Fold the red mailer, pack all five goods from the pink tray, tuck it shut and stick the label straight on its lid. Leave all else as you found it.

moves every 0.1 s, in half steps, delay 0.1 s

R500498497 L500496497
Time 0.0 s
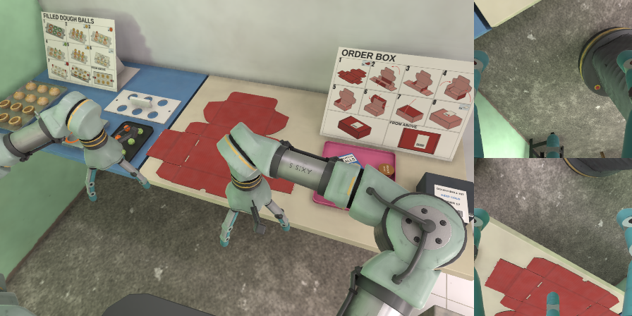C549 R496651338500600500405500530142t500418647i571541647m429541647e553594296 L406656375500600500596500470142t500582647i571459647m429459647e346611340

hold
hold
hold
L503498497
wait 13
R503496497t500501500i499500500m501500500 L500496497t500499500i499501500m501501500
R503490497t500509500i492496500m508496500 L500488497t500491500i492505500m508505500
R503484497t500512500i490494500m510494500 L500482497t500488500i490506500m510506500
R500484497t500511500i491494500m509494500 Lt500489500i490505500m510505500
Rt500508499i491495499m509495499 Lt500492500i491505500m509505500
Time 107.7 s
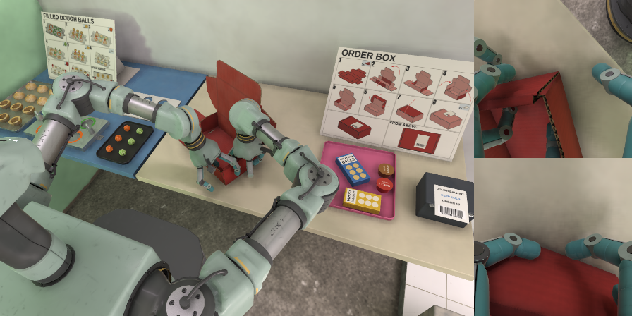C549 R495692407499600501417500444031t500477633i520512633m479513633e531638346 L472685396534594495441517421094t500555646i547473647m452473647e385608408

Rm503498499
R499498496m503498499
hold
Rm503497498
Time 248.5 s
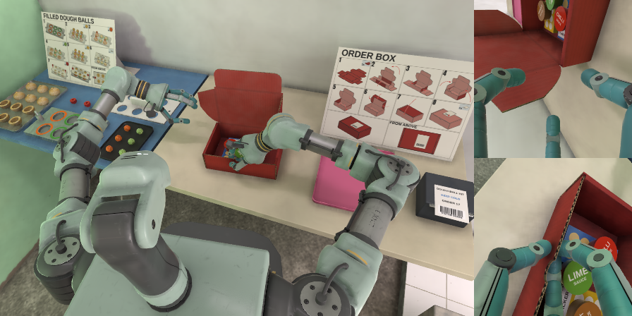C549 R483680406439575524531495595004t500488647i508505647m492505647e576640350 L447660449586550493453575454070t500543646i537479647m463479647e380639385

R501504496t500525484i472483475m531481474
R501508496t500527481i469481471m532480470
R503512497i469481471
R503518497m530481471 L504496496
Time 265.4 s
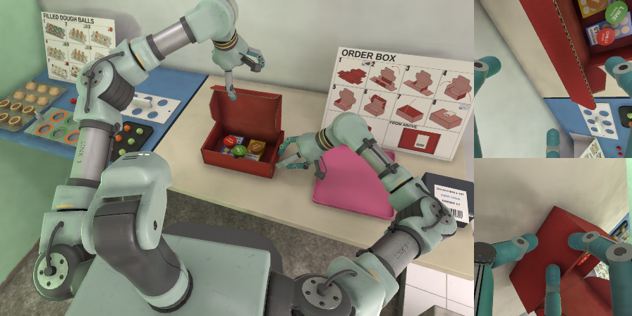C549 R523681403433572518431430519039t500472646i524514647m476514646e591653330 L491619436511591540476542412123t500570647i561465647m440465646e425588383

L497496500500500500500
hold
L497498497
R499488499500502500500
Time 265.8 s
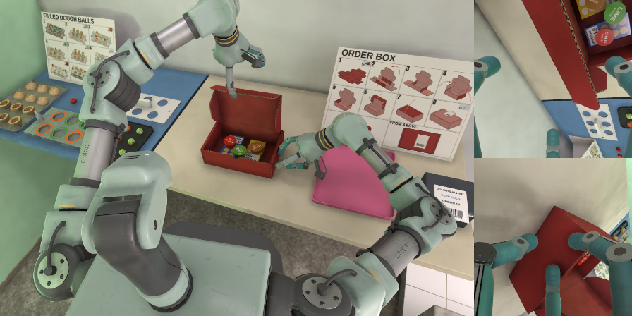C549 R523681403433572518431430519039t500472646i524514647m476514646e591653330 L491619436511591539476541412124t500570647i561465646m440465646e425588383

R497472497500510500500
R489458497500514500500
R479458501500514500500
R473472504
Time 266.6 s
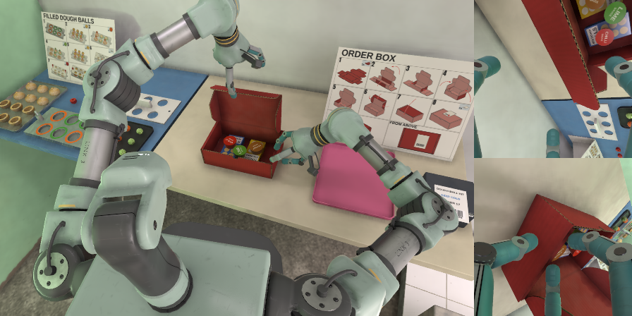C549 R519675404434572523433430524040t500472646i524514647m476514646e591651331 L491619436511591539476541412124t500570647i561465646m440465646e425588383

R500522497
R499524499
R497528500i500496500m500497501
R496528499499500496500m500495501
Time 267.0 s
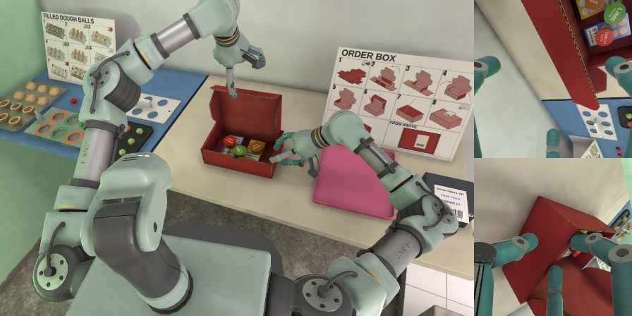C549 R519676404433570524434429524043t500472646i524518647m476518646e591652330 L492619436511591539476541412124t500570647i561465646m440465646e426588383

R496528499
Ri499492500
Rm500492501
Ri498490499
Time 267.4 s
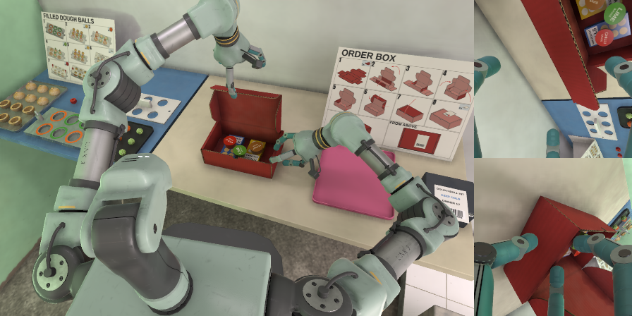C549 R520677404433570525434428523044t500472646i525520647m477520647e591653330 L492619436511591539476541412124t500570647i561465646m440465646e426588383

Rm500491500
Ri498489499m500490500
Ri497488499 L496508499499504501500
Ri497487499m500489500 L490530496494512503500
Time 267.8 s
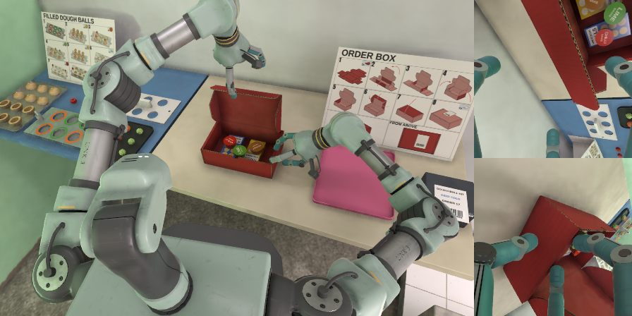C549 R520677404433570525434428523043t500472646i525519646m477519647e591653330 L491619436511591539476541412124t500570647i561465646m440465646e425588383

Ri497486499m499488500 L490554498491516503500
Ri497485499m499487500 L494570508489512503500
Ri497485499m499487500 L502574517487506504500
Ri497484498m499486499 L505576523483502505500
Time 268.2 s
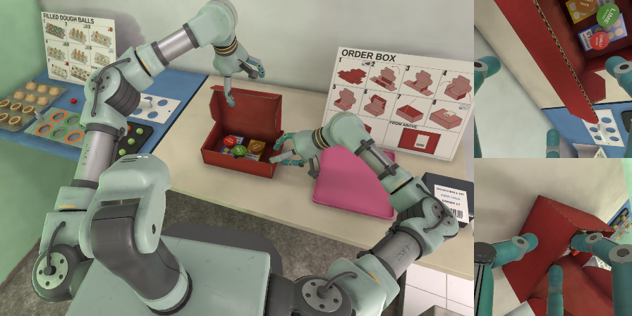C549 R519676404433570525434428523042t500472646i524517647m476517647e591653330 L491629437511594533469535412124t500570647i561465646m440465646e424595386

Ri498484498 L507574521480502505500
Ri498484498m499486499 L503570511479500507500
Ri498483498 L497558497481500507500
Rm498486499 L492538480486500505500
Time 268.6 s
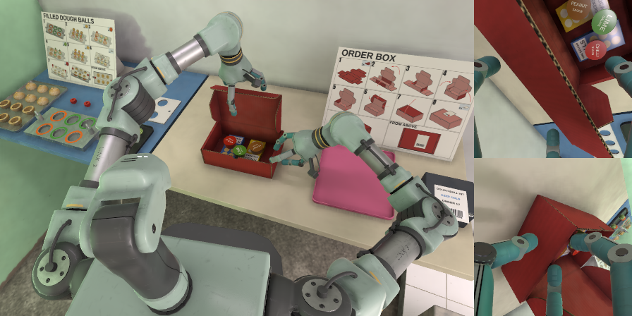C549 R519676404432569525435428523041t500472646i524516647m476516647e591652330 L491643438507598520467522408124t500570647i561465646m440465646e431602387

Ri497483498m498485499 L489520466490500504500
Ri497483497 L487508457491500503500
Ri498482497 L487504449490500504500
L487506443487500504500
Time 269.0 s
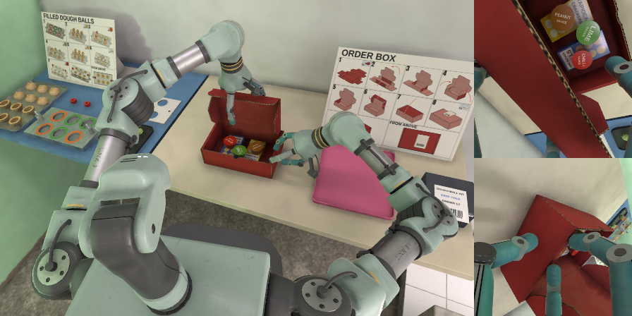C549 R519676404432569525435428523040t500472646i524515647m476515647e591652330 L489645430505599515466516407125t500570647i560464646m439464646e427602388

L487512438483500505500
Rm498486498 L487516438480500505500m501501501
L490524438479500507500
L491530442480500508500i501503501m502502501
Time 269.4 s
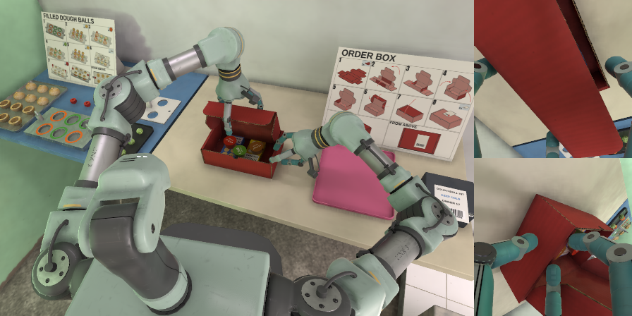C549 R519676404432569525435428523040t500472646i524515647m476514647e591652330 L487647421502600506466506406126t500570647i560463646m438463646e423600388

Ri498482496m498486498 L490538449483500505500
L491542459487500504500m503503501
L491540470i501503500
hold
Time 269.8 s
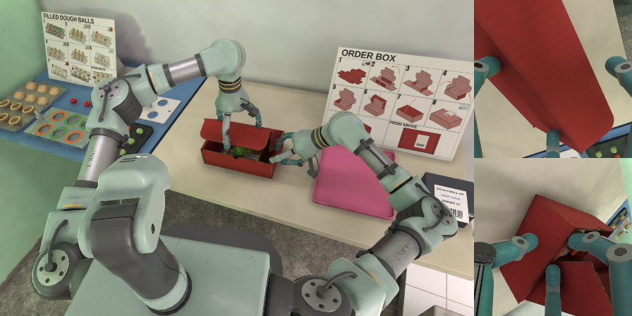C549 R519676404432569524435428523040t500472646i524514646m476514646e591652330 L486654413499600498466498406124t500570647i561465647m439465647e421602389

Ri499482497
hold
hold
L503506509491500503500t500493500i494503500m506504500
L505508514486500505500t500489500i490505500m510505500
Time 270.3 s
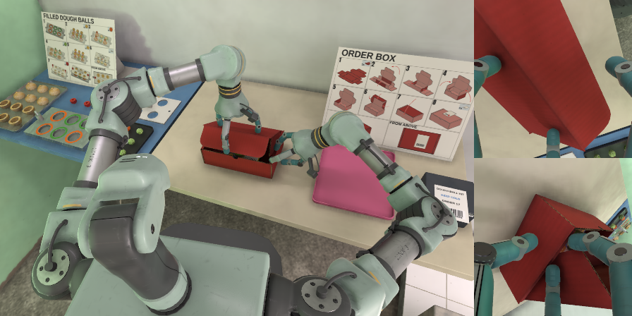C549 R519676404432569524435428523040t500472646i524514646m476514646e591652330 L486655412499600498466498406123t500570647i561466647m440465647e421603389

Rm499486499 L507510519486500505500t500489500i490505500m510505500
L507508516t500493500i490505500m510506500
L503508514t500496500i490506500m510506500
Ri499482497 L503508511501500499500t500496500i489506500m510506500
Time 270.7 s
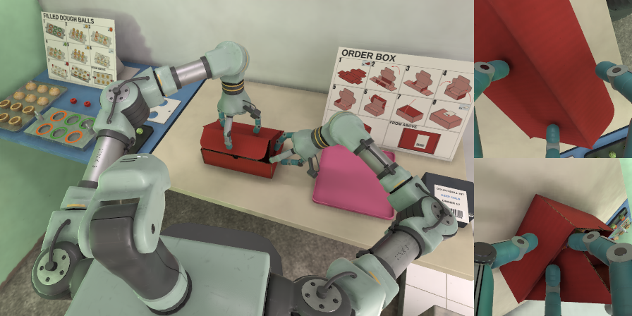C549 R519676404432569525435428523040t500472646i524514647m476514646e591652330 L487657415496600491466490406100t500558647i551471647m450471647e427605389

L500506508506500497500t500495500i489506500m510506500
Rm498487499 L501506504510500496500t500493500i491505500m509505500
L500506503517500495500t500492500i496503500m504502500
Ri500482497 L500508503523500492500t500492500i496502500m504502500
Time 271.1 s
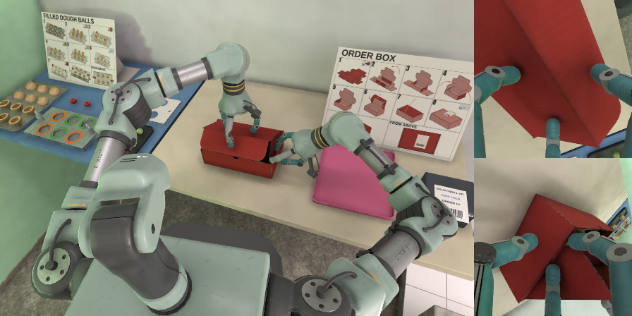C549 R519676404432569525435428523039t500472646i524514647m476514647e591652330 L487658416498600495466494406080t500551647i540477647m460477647e425606389

L499508501527500491500t500498500i496503500m504503500
L497508500531500489500t500496500i491505499m509505499e456516506
L497510500536500488500e456520506
L500510500536500488500t500494499i492505498m508505498
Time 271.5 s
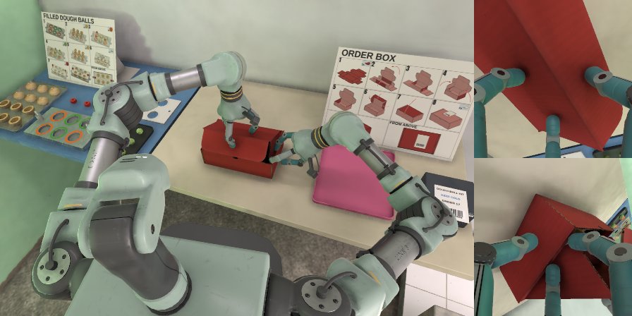C549 R519676404432569525435428523040t500472646i524514647m476514647e591653330 L487660417504599511467512407068t500547647i534480646m466480646e417607390

L500508503530500488500t500493499i494504499m506504499
L500504503524500491500t500498500i506496501m494497501
L501504504520500492500t500499501i509495502
L500504503514500495500i508495501m491495501
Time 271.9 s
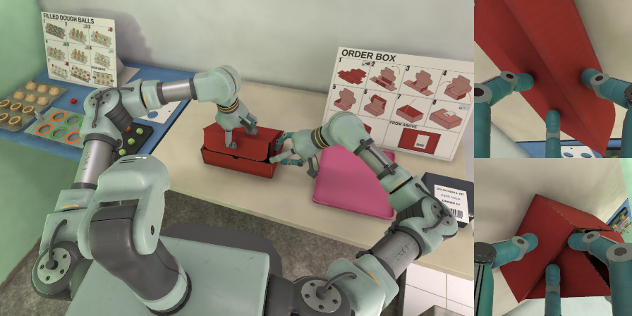C549 R519676404432569525435428523039t500472646i524514647m476514647e591653330 L488660417510595529468530410061t500543646i531482646m469482646e412609390

L500504503509500497500m496498500
Rm497487499 L500502503t500497500
hold
R500500500500500500500m497488499 L500500500
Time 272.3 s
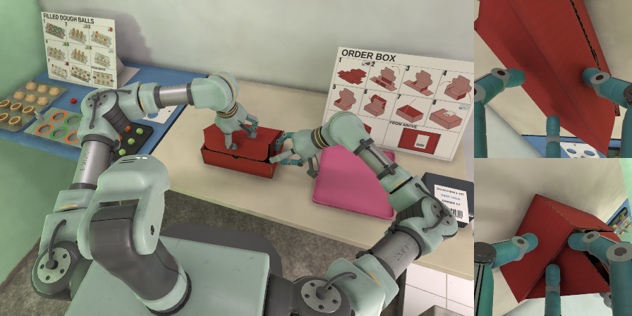C549 R519676404432569525435428523039t500472646i524514647m476514647e591653330 L488661417512594533469535412071t500544647i537478646m463479646e411610391

Lt500497499
Lt500497499
Ri500486497m497492499 Lt500497499
Ri501487496
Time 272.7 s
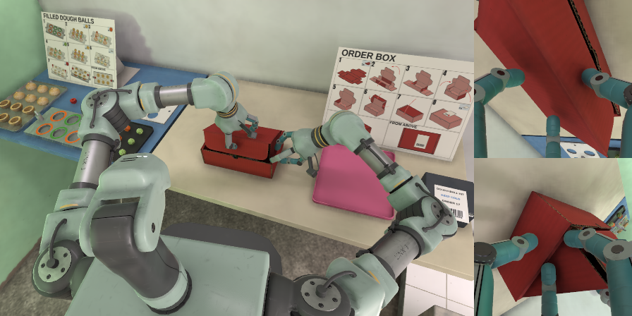C549 R518674405431568525436427523037t500472646i525507646m475507646e591652330 L488661418512594533469535412070t500543646i537478646m463479646e411609390

Ri501489497m497495500
Ri500499499m498499500
Ri500511503m498501501
R494516497496500493500i500513503m498503501 L499500501501500499500t500498500
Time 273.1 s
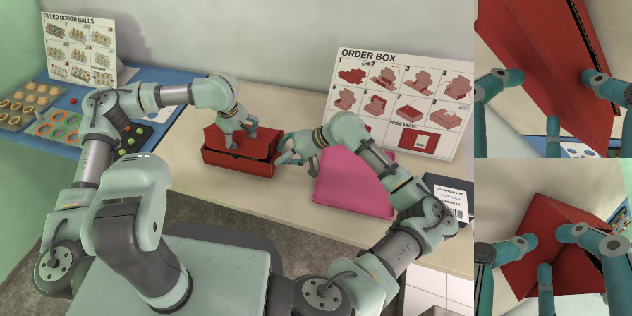C549 R519675404432569525435428523037t500472646i526499644m473504645e591652330 L488661417512594533468535412070t500543646i537478646m463479646e411609390

R492528497495500489500i500511502m499504501 L500502503503500497500t500498501
R492528497i499509501m499503501 L501504504509500497500t500499501
R492524497496498493500i500505500m499502501 L500504503511500495500
Ri500504501m502504501 L500502503510500496500
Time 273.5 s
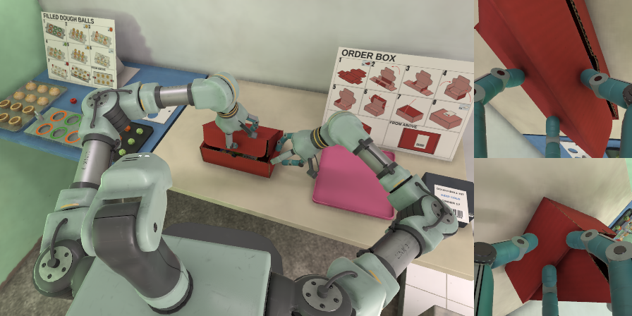C549 R519679404435572524432431524040t500472646i524512646m472509646e591653331 L488661418512592536469538413071t500542647i537478646m462478646e411610391

Rm502503500 Lm501501500
Rm502503500 Lm501502500
Ri501503501m502504500
Rm502505500 Lm502502501
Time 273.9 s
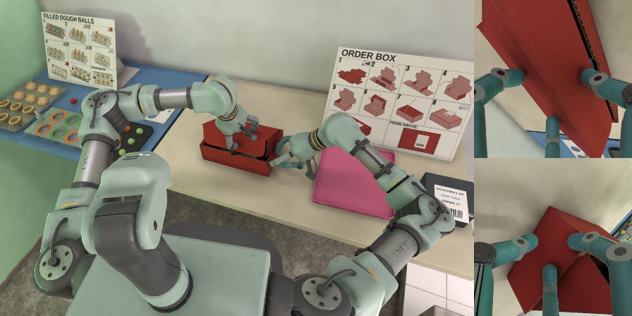C549 R519680404436573523431432525039t500472646i524514647m475512646e590653331 L488661419514591539469541414071t500543647i537478646m462477647e410611391

Rm502505500 L497500500
R496496499m502505500 L493500510503504497500
Rm501505501 L488504520506508497500
Ri501500500 L487510518506508497500t500499499m502503499
Ri500498499m499501500 L490514507506504497500m501503499
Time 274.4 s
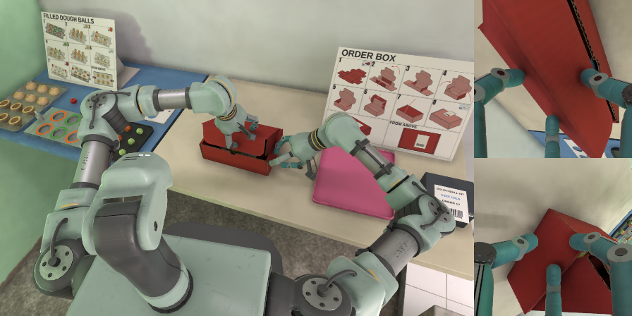C549 R518680404436573523431432524041t500472646i524516647m477516647e590653331 L487662421516590540467543416070t500543647i537478646m463478647e408613391

Rm499498500 L494516497500502500500
Rm499497500 L496514496491500503500
L497514497486500505500
R499498499 L497512497483500505500
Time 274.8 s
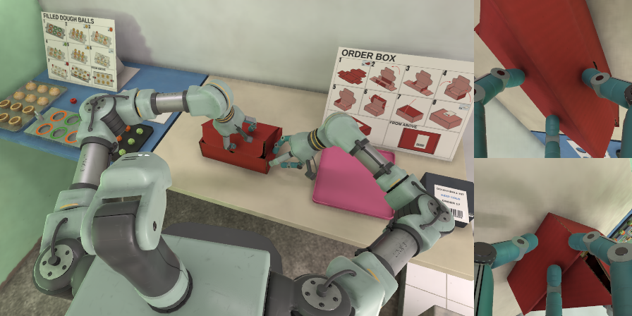C549 R518680404436573523431432524040t500472646i524514646m476515647e590653331 L487664421516591539466542416070t500544646i537478646m464477646e408614391

L497512497m499504500
L497512497491500503500i500502500
Li500503501m499506501
Lt500498500
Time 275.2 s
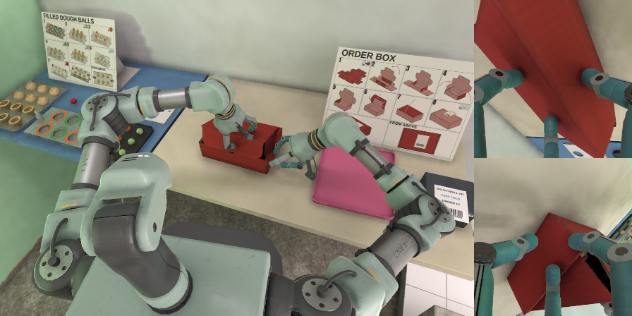C549 R518680404436573523431432524040t500472646i524514646m476514647e590653331 L487664421514593535465537414071t500543646i537476646m464476646e409613391

Li500504501m499507501
R499496501
R505480514500506500500 Lt500497501i500505501m498508501
R511464529500510500500
R510462545500510500500 Lt500497500m498509501
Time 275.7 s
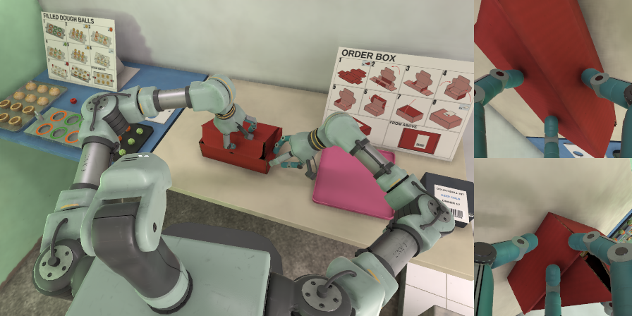C549 R519678405436573524432432526040t500472646i524514646m476514647e590651332 L487664421514593535465537414071t500543647i537477647m464476646e409613391

R505472554500508500500 Li501506500
R498490552
R491506539 Lm497510500
R491516522 Li501506499
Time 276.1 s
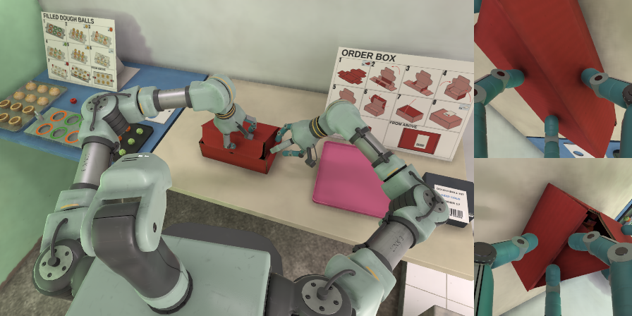C549 R520675415437573527433432529040t500472646i524514646m476514647e586649338 L487664421514593535465537414071t500544647i537477647m464477647e409613391

R494520508 Lt500496499
R499522501 Li501506499m497510500
R501526499 Li501507500
R500532500 Li501507500
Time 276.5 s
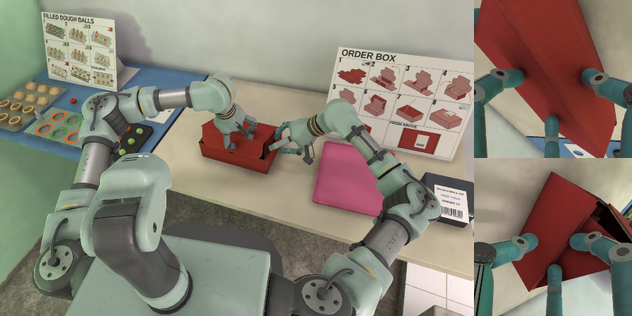C549 R520676416436572527434431528041t500472646i525517646m477517646e585651338 L487664421513593535465537414071t500544647i537477646m464477647e409613391

R499536499i499495501m498496500 Lm496511500
Rm498495500 Li501508500
Ri498492501m499494500 Lt500496499m496512500
R496532501i497491501m498490500
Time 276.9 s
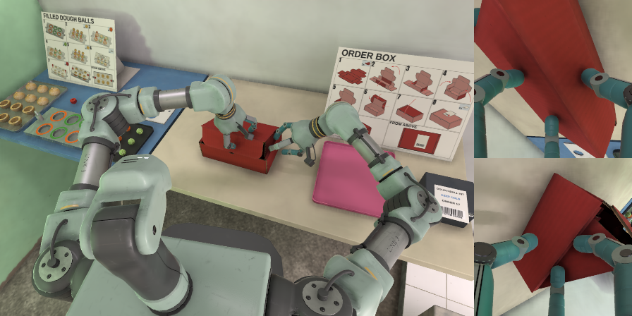C549 R520677416435571528435429527045t500472646i525521646m477521646e586652337 L487664421513593535465537414071t500543647i537477647m463477647e409614391

Rm498489500
Ri496489501m498488500 Li502509500m496512500
Rm498486500 L499512499493500501500
R493534501i496488500m498486500 L504502501487502504500m496513500
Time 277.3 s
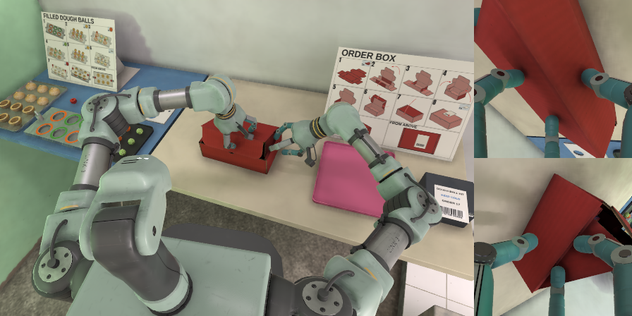C549 R520677416435570528435429527044t500472646i524521647m477520646e586652337 L487664421513593534465537414070t500543646i537478647m463477647e409614391

R493536501i496487500m499487500 L510490504481504507500m496513499
R493540501i496486499m499487500 L515484505479504507500t500495500
R494542500i496485499m498486500 L520482503479502507500
L523484503t500496500i502504499m499508499
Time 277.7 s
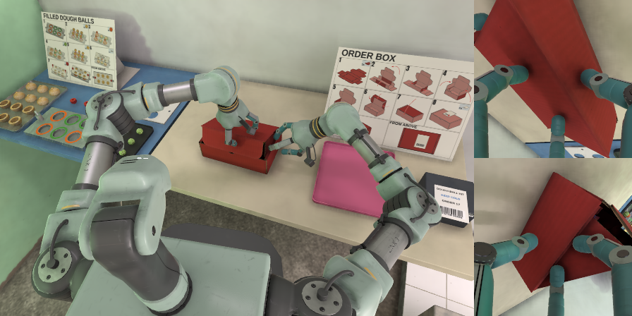C549 R520677416434570528435428527043t500472646i524520647m477519646e586652337 L489661421510597523461525411069t500542647i539486647m458487646e415611391

R494542500i496484498m498485500 L523488503i499495500m500504499
Ri496483498m498484500 L516496502503500497500i498493500m502502499
Ri496482498m498483500 L510502502513500493500t500498500m503499500
Ri496481497m497483499 L504506501523498489500i499496500m503496500
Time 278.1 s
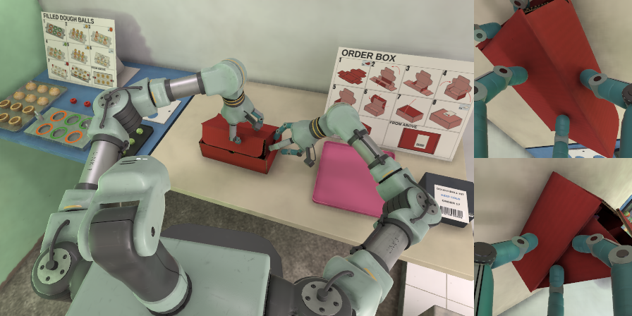C549 R520677416434570529436428527042t500472646i524519647m478518647e585652337 L492660421510596524461526412068t500542647i537480646m459490646e418610391

Ri496481497m497482499 L501508501527498488500i500498500m503492501
Ri496480497m496482499 L501506501521498491500m503491501
Ri496480497m496482499 Lm502492500
Ri496479496m495481499 Lm501496500
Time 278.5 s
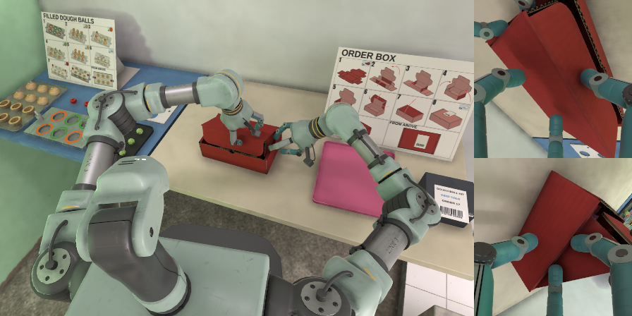C549 R519676416434570529436428527041t500472646i524518647m477516646e585652337 L492661421515592536464539415069t500542647i537478646m463480647e414611391

Ri497479496 L501504504501500499500t500498499m500498500
Ri497478496m495481499
Ri497478496
Lt500498500
Ri497478495m494481498 L501502504501500499500
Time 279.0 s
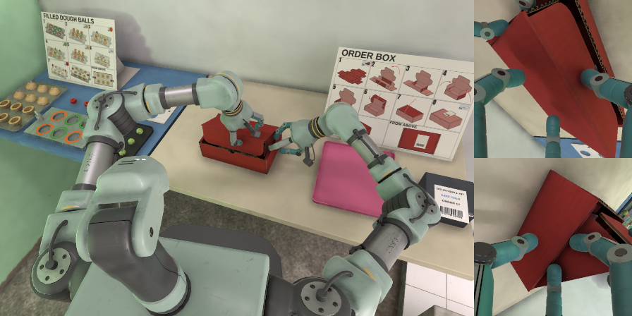C549 R519676416434569529436428526040t500472646i524516647m477515646e585652337 L492661421515592536463539415070t500543646i537478646m463479646e414612391

Ri497478495 L497508503503500497500
Ri498477495 L496514501506500497500
Rm494481499 L494518500506500497500
Rm493481499 L496518501t500498501
Ri498477495 L494518503500500500500
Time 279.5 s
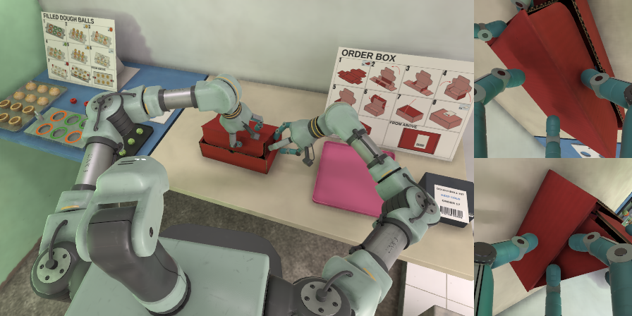C549 R519676416434569529436428526039t500472646i524515647m477514646e585652338 L492663420516591538464541416069t500543646i537478646m463479646e413614391

L496516504494500503500
L496514504490500504500t500498500
L497512503489500505500
Ri499477495m492482499
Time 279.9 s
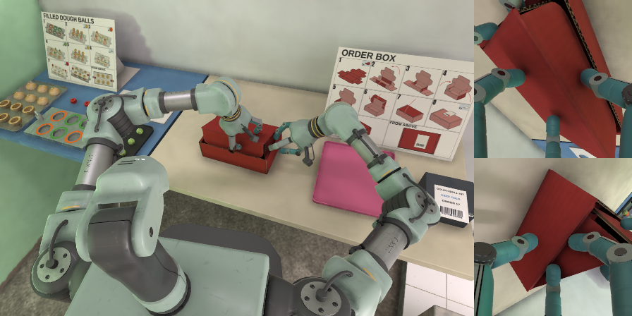C549 R519676416434569529436428526039t500472646i524515646m477514646e585652338 L491666420515593533463536415070t500543647i537478646m463478646e413614391

L497506503496500501500t500499500
Rm492482500
Ri499476495
Rm491482500 Lt500497499i500501500
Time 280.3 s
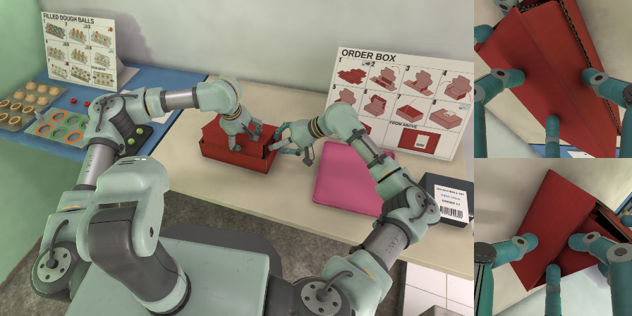C549 R519676416434569529436428527039t500472646i524515647m477514646e585652338 L491666420514594532463535414071t500544647i537478646m463478646e413614391

R503544497t500496500i503478496m487485500
R503522497496500493500t500494500i506480496m484486500 Lm499502500
R503496497499500496500i507480496m483487500 L499502504499500501500i500502500
R511478495i508481496m482488500 L497502503493500504500
R521468488i508485497m485490499 L496500501486500508500t500496499m499501501
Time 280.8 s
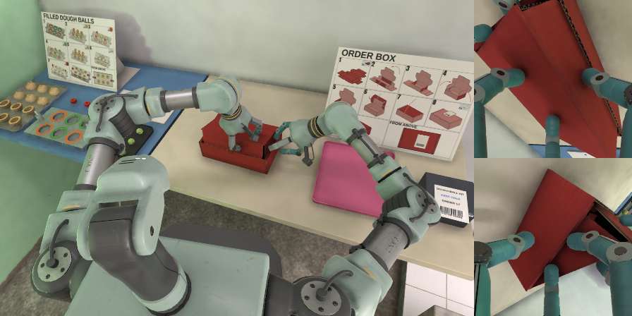C549 R519675417435570529436428527047t500467646i527505645m468508647e586651337 L491666420514594531463534414071t500545647i537478646m463478646e414614391

R523452481i501509502m498503500 L494500494479500509500
R527450471501502499500i499518504m508513501 L492500491476500509500t500496499m499501501
R553452446504522501500i498518503m510514500 L489504488474500511500
R582458418508546503500m508509500 L489508488473500512500t500500501
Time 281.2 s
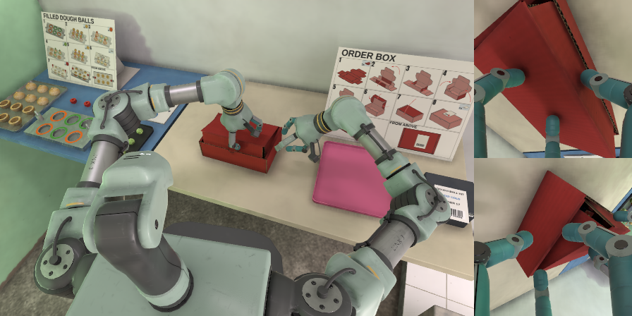C549 R524668413436570530435429527052t500466646i530509646m465510647e591647332 L490667420509598519461521410069t500541646i537479646m462478647e417612391

R605462396513562504500i500505500m504505499 L489512488474500511500t500502501i500501501
R611462388514568506500m502502500 L492512489477500511500m500502500
R608462388514568506500 L490516493481500507500
R607464389513566507500 L490518496486500505500t500501500
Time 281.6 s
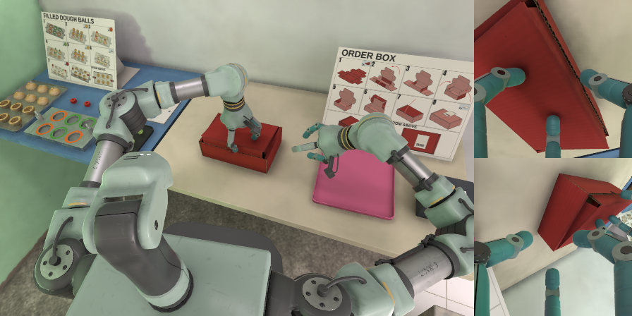C549 R543662397450566556450425543052t500466646i530517646m470517646e607642302 L489669418502600505460505408070t500542647i538478647m462479647e421613391

R607468392513564507500 L490518498m501500500
R610476392511560506500 L492516500m501499500
R610484389511556503500 L492514500i498501499
R611492390511552503500 L492514500m500499499
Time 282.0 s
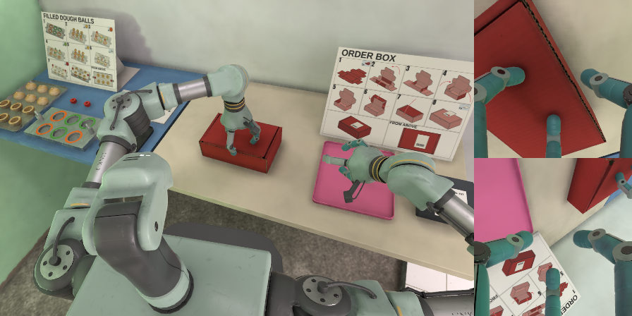C549 R563657379474559576472420553052t500466646i530517646m471517646e611627268 L487672418500600500460500408070t500543647i539479647m463479647e421615391

R611498390510550504500e457392336 L492514500
R611502390510548504500e444416352 L493514498
R612502392510546504500e438446363 L494510500i499500500m499500500
R614504391508546503500e433472376 Li498499500
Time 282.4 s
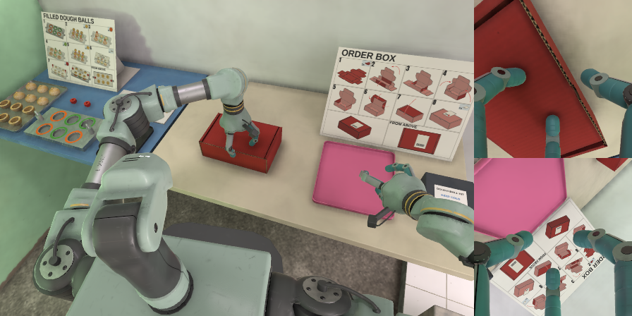C549 R583657360497554584490416553052t500466646i530517646m471517646e602611241 L487674418501600500460501408070t500543647i538479646m464478646e420616391

R614504393508548503500
R614506393508548503500 Lm498500501
R612506395508548503500
R607504400508544503500
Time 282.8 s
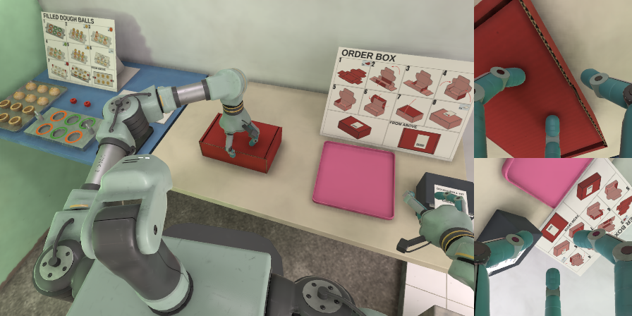C549 R606658339523548584509413548052t500466646i530517646m471517646e590611221 L487674418501600501460501408070t500543647i538479646m464478646e420616391

R575502428506532503500 Li497499501m498500502
hold
hold
Li497499501m497500501
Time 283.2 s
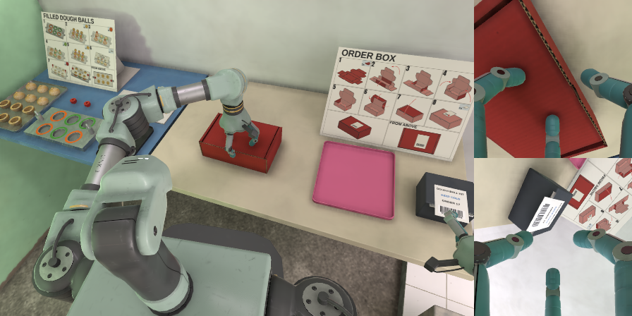C549 R616658329533547582516412544052t500466646i530517646m471517646e584612214 L487674418501600501460501408069t500543647i538479647m464479647e421616391

Lm497500501
Li497498500
Lm497500501
hold
R493496501 Lm496500501
Li499498501
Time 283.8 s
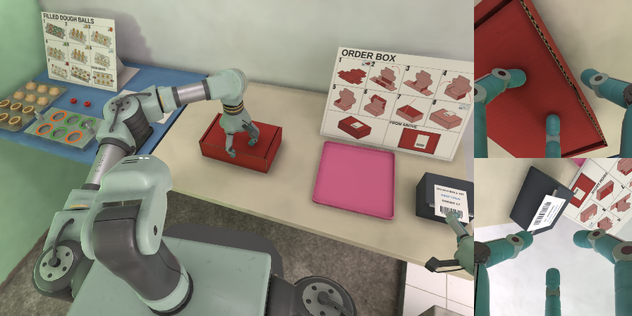C549 R616658329534547582516412544052t500466646i530517646m471517646e584612214 L487674418500600501460501408069t500543647i536479646m464479647e421616391

Lm496499501
R497496500
hold
Li500498500m495499501
R499502499501500499500t500504500i497498500m504498500 L496508499t500496500i496502500m502502501
R503526500509500495500t500505500i496498500 L496500499t500488500i489506500m510506500
